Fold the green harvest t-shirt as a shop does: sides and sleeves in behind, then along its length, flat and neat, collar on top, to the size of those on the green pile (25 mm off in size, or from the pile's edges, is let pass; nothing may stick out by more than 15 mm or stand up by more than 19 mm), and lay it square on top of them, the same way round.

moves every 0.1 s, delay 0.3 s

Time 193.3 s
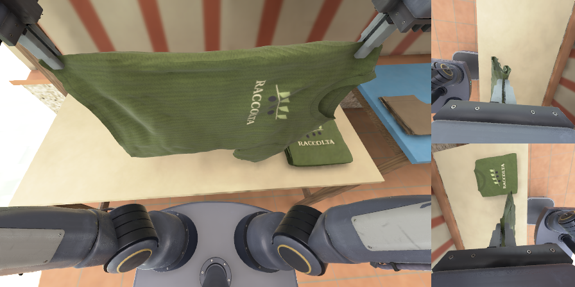C559 R577552337499599517506517402006e580532258 L426553328500599517494483598004e418535251

B498530500
B498519500
B499508500
hold
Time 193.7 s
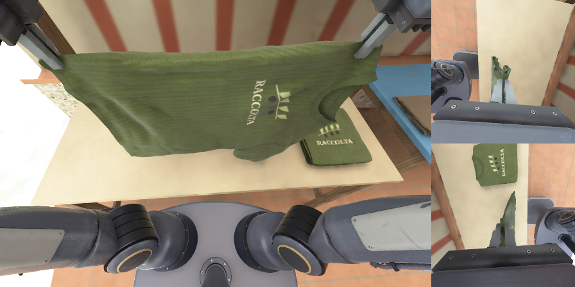C559 R577553336499599517506517402006e580532257 L426553328500599517494483598004e418535251

hold
hold
hold
hold
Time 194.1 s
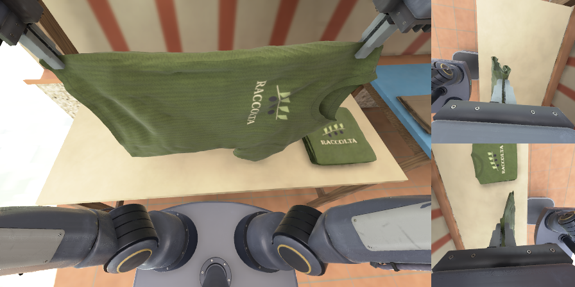C559 R577553336498599517506517402006e579532258 L426553328499599517495483598004e417535251

hold
hold
hold
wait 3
R500499492502500500500 L500499493502500500500
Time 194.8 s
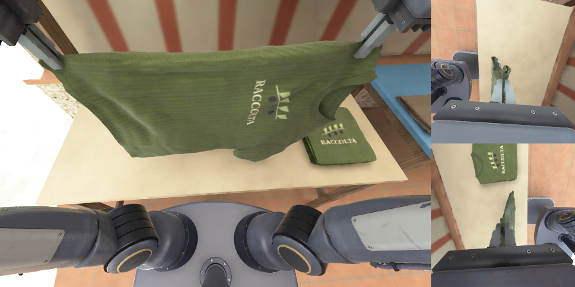C559 R577553337499599517506517402006e579532258 L426553328499599517494483598004e417535251

R501500486503500500500 L500499487503500501500
R501499481504500500500 L500499482504500501500
R501499480504501500500 L500499481504500500500
R500499479504501500500 L500500480504500500500
R500499478504500500500 L500500478504500500500
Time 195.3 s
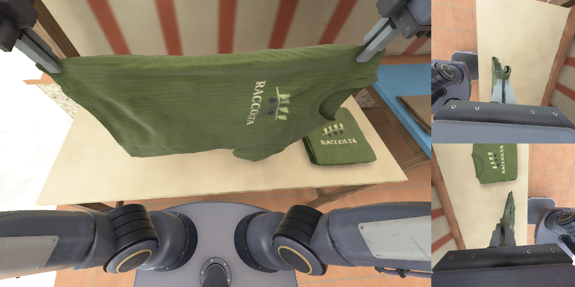C559 R577553332498598520506521402006e584533252 L426553323499598521495479598004e412538247

R500499476505500500500 L499499476504500501500
R501500475505500500500 L499499475504500501500
R501500473505500500500 L500500473505500500500e487515481
R500500472505500500500 L500501472505500500500e493514474
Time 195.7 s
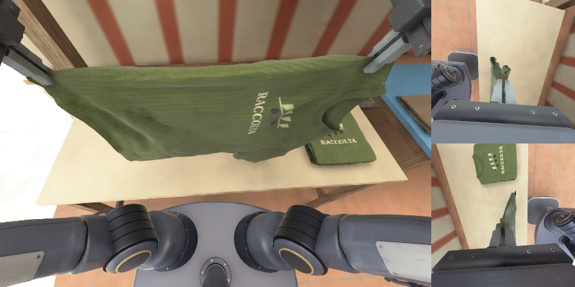C559 R577553323498596527505527404006e594539243 L426553314498596527495473596004e404544241

R499502470505500500500 L499503470506500500500e497514468
R499505468506500500500 L499505468506500500500e499516464
R500508470505500501500 L499507471505500500500e501516466
R500510475503500501500e511518480 L499510476503500500500e504515470
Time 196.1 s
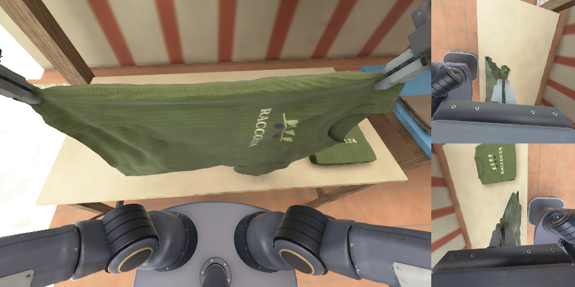C559 R576553311498594535505535406006e603547234 L426553302498594535495465593004e400551230

R499514483500500500500e502511481 L499514483500500500500e507511475
R498517490497500499500e499506486 L498517489497500500500e510505479
R499523493493500499500 L498523493493500500500e515501481
R500528495491500500500 L499528495491500500500e514499486
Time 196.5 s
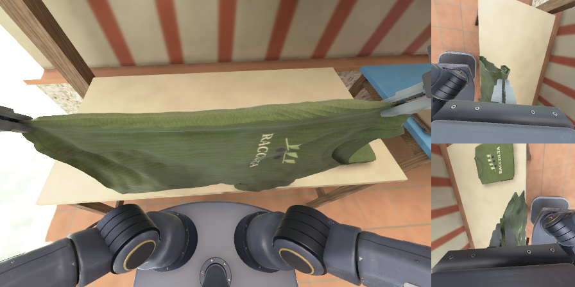C559 R576558300498592540505540409006e608555226 L425558292498592540495460592004e402557217

R500530497490500500500 L499530496490500500500
R500528498490500499500 L499528498490500499500
R499527499490500499500 L499527499491500499500
R499524500492500500500 L499524500492500500500
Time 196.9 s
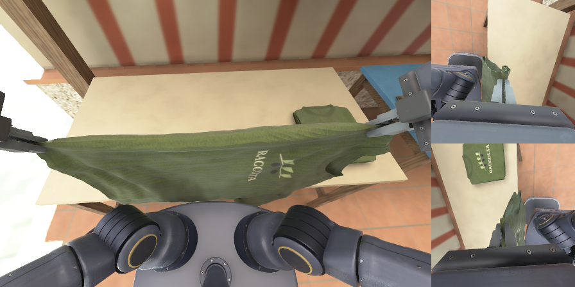C559 R576570297498596529505529404006e608556223 L425570289498596528495471596004e406557211

R500523500493500500500 L499523500493499500500
R501523500493500499500 L499522501493499499500
R500522501493500499500 L499521501493500499500
R500519502494500500500 L499520501493500500500
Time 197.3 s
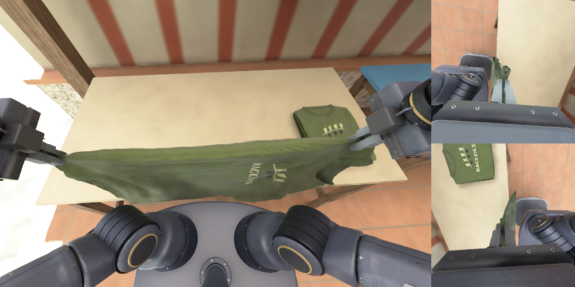C559 R575580297499598517505518402006e607555223 L425580289499598517495483598004e407557211

R500517501494500500500 L500518501494500500500
R500516501495500499500 L500516501495500500500
R500515501495500499500 L499515501495500500500
R501513501496500500500 L499513501496500500500
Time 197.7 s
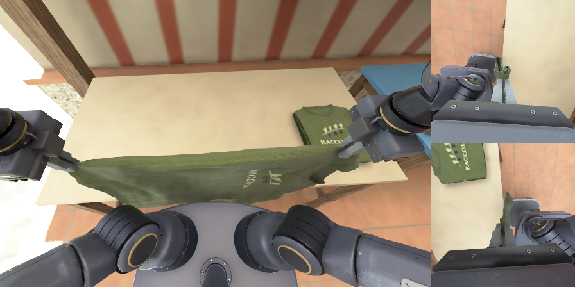C559 R575590297499600506505506400006e605553225 L425590289500600506494494600004e407555213

R501507500498500500500 L500507500
R500502499
hold
hold
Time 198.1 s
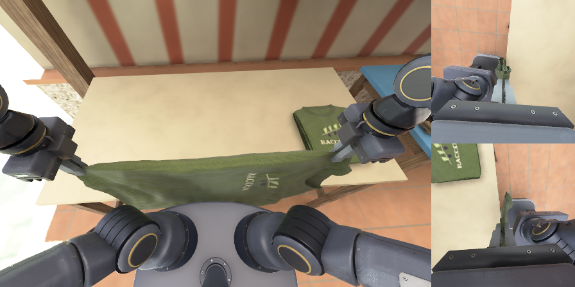C559 R575596298500600500506500400006e604551226 L424596289500600500494500600004e408553214

hold
hold
hold
hold
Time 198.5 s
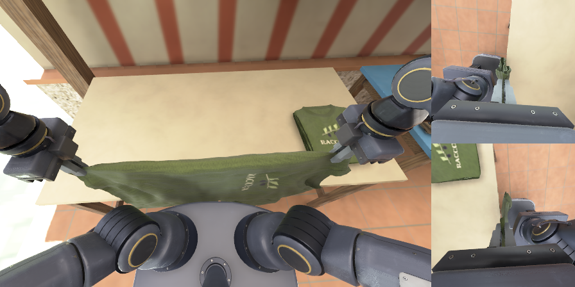C559 R575596298500600501506501400006e604551226 L424596289500600500494500600004e408553214

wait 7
R500503503499500500500 L499504503499500500500
R500508506498500500500 L499509506498500500500
R500511507497500500500 L499511507498500500500
R500511506 L499511506498500500500
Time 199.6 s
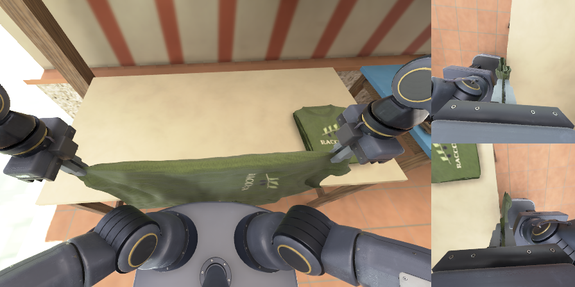C559 R575596298500600500506500400006e604551227 L424596290500600500494500600004e408553215

R500512506498500499500 L499512506498500500500
R500513507 L499513507498500501500
R500513508498500500500 L499513508498500501500
R500513509 L499513509
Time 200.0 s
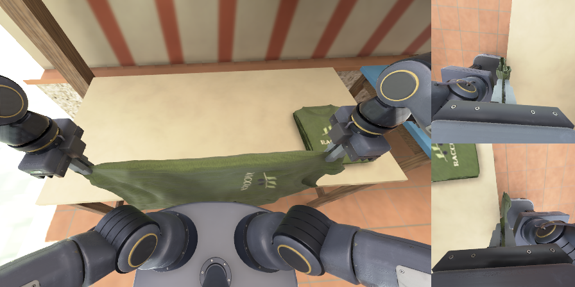C559 R575602301500600496506496400006e602548230 L424602293501600497494503600004e409550218

R500514510499500500500 L499514510499500500500
R500514510498500499500 L499514510498500500500
R500514511 L499514511498500500500
R499514513499500500500 L499514513
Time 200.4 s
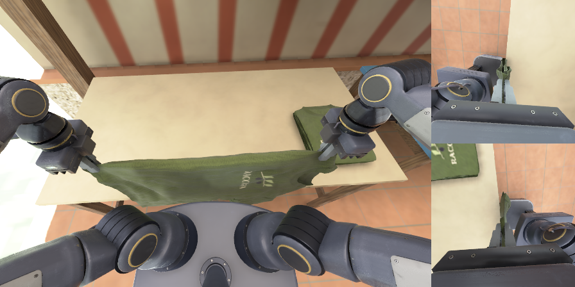C559 R575608305500600494506494400006e598544234 L424608296500600494494506600004e410547223

R499514514499500500500 L499514514499500500500
R500514515499500500500 L499514514498500500500
R500514516498500500500 L499515516
R500514516 L499514517499500500500
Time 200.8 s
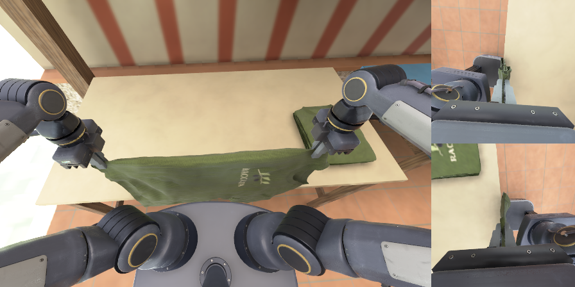C559 R575613310500600492506492401006e594540239 L424614301500600492494508600004e412543229

R499515517499500500500 L498514517
R499516517499500500500 L498515517499500500500
R499515517499500499500 L499515517499500500500
R499515518499500499500 L499515518499500500500
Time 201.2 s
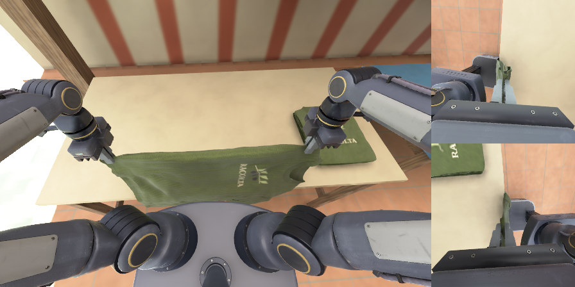C559 R574621318500599489506489401006e583533253 L423621310501599489494511599004e417536243

R499515518499500500500 L499516518498500500500
R499516519499500500500e475499533 L499517518
R500516518499500500500 L499516518499500500500
R499516517499500500500 L498516517499500500500
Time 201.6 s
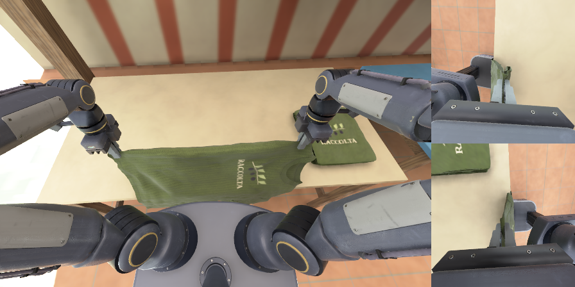C559 R574628326501599486506486401006e573531266 L423628318501599486494514599004e424532257

R499516517499500500500 L499516517499500500500
R499517517499500500500 L499516518499500500500
R500517518499500500500 L499517518499500500500
R500517518498500500500 L499517518499500500500
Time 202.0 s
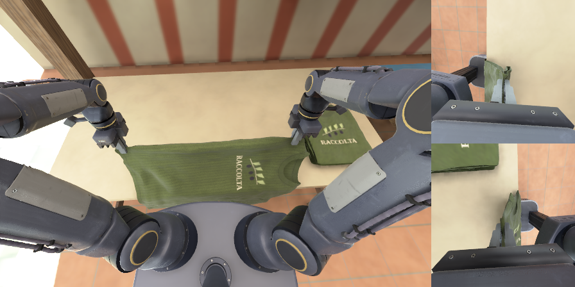C559 R573636334501599484506484401006e565532280 L422636326501599484494516599004e430532272

R499517519 L499516519499500500500e511509533
R499517519499500499500 L499516519499500500500
R500516518499500499500 L498516518499500501500
R499516518499500500500 L498516517499500501500
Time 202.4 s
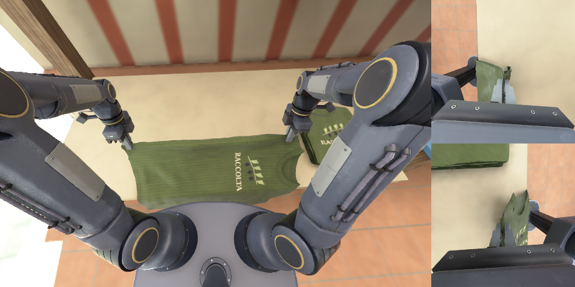C559 R573644342501598482506482402006e561537293 L422644334501598482494518598004e434535286

R499515517499500500500 L499516517499500500500
R499515517499500500500 L499516518499500500500
R499516518499500500500 L499516518498500500500
R500516518499500500500e493519523 L499515517
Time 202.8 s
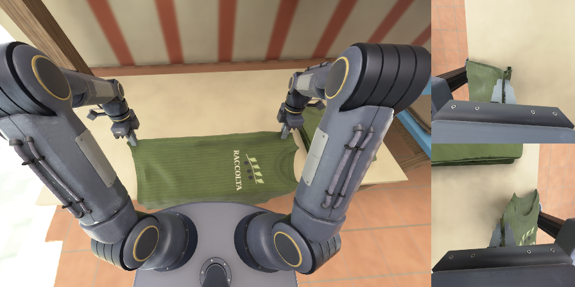C559 R572650350501598480506480402006e559542301 L421650341501598480494520598004e436539295

R500515517498500500500 L499514517499500500500
R500514516498500499500 L499515517498500500500
R499514517499500499500 L499515517
R499514517499500500500 L498514516499500500500
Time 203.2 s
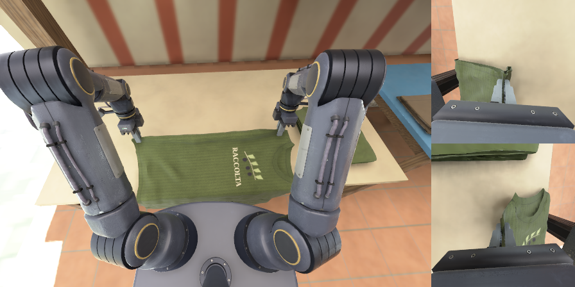C559 R572659359501597477505477403006e556552313 L421658350501597477494523597004e438548308

R500514516499500500500 L499513516499500500500
R500513514499500500500 L499512515499500500500
R499507508 L499507508
hold
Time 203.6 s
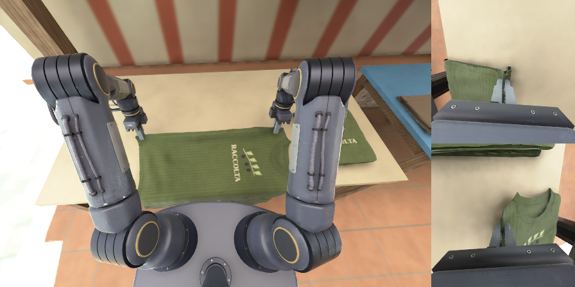C559 R572665366502597474505474403006e555560321 L421665358501597475495526597004e438556317

L500499499
R501499499
hold
hold
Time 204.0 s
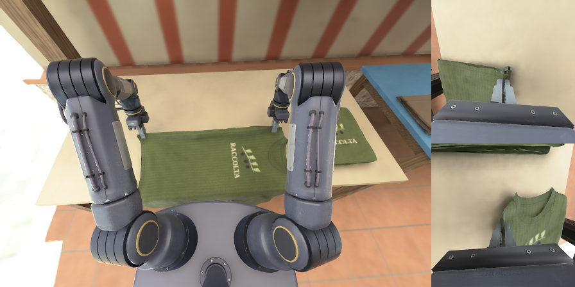C559 R571667368501596474505474404006e555563323 L420667360502597474495526596004e438559319

hold
hold
hold
hold
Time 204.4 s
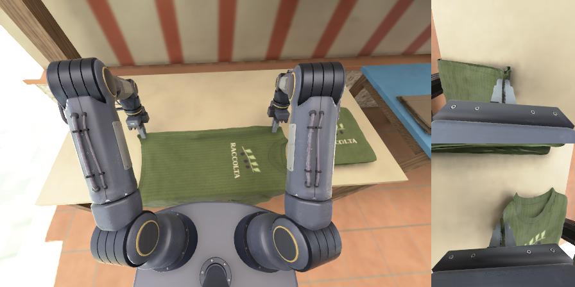C559 R571667369501597474505474404006e555563323 L420667360501597474495526596004e438559319

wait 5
R501500502 L500499502499500500500
R501501506499500500500 L500500506
R500502508 L500502508499500500500
R500502509498500499500 L500502509498500500500
R500503510 L499503510
R500504511499500500500 L499505510499500500500
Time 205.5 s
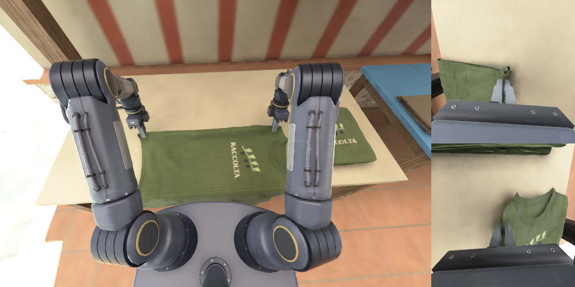C559 R572668370501596473506473404006e556564324 L420667362502596473495527596004e438560320

R499505511499500500500 L499505511499500500500e504516511
R500506511499500500500 L499506511498500500500
R500508511499500500500 L500507511
R500508511499500500500 L500508511
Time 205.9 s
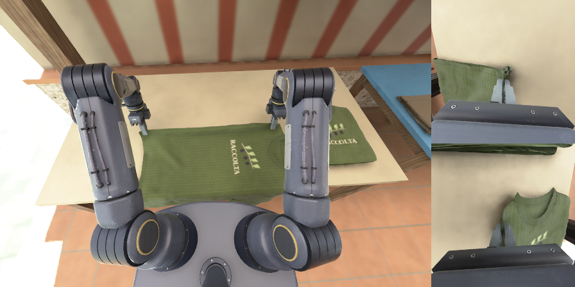C559 R571669376502596471505471404006e555572328 L420670367502596471495529595004e438567325

R500509511 L499509511
R500509510 L499509511
R499509510 L499509510
R500509510 L499508509
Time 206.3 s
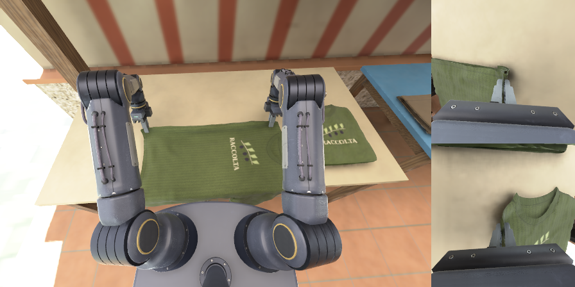C559 R571673381502595469505469405006e556579332 L420673372502595469495531595004e438573329

R500508509 L499508509
R500507507 L499507508
R500506506 L500506507
R500504505 L500505505
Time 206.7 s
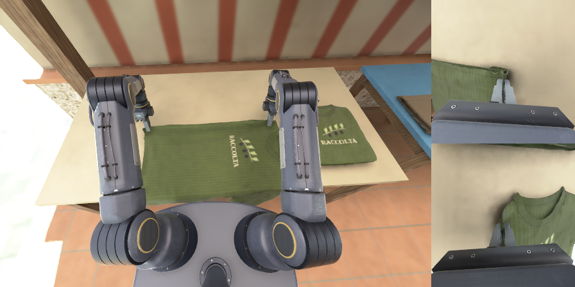C559 R571677385502595469505469405006e557585334 L420677376502595469495531595004e438578331

R500502503
L500500500
hold
hold
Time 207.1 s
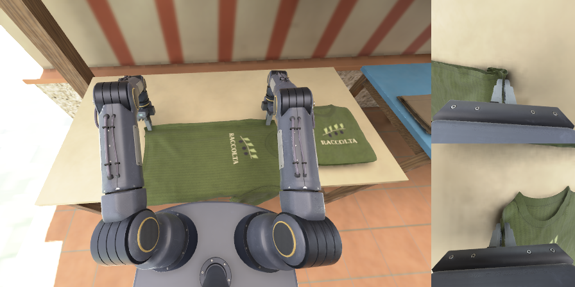C559 R570680388502595469505469405006e557591336 L419680380502595469495531595004e438583333

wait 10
R500499498500500500514 L500500499500500500516
R500500498 L499500499
R500499498500500500529 L499500499500500501531
R500498499 L499498499
R499496501500500500523 L500496500500501500532
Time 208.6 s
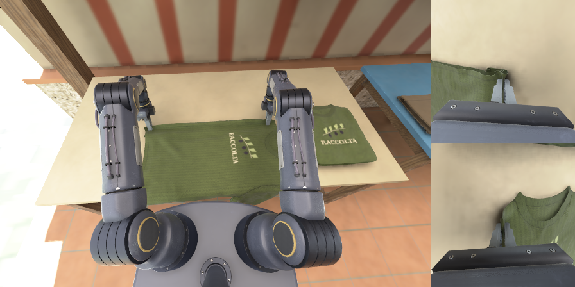C559 R570680389502595469505469405007e557592336 L419680380502595469495531595004e437584333

R499493502 L500493502
R500491502 L500491503
R500487502502500500500 L501487502502500500500
R500483501504500500500 L501483501504500500500
